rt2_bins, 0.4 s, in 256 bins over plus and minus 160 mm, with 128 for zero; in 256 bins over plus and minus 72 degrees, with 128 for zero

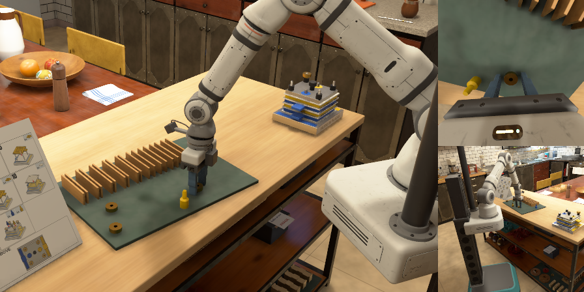R 387 425 25, 1 1 -100, 69 -73 0, 43. Base. Camera -692 854 775, 80 -36 -48, -38 -92 5

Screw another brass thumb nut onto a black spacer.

0 128 128 127 128 128 128 247 128 128 128
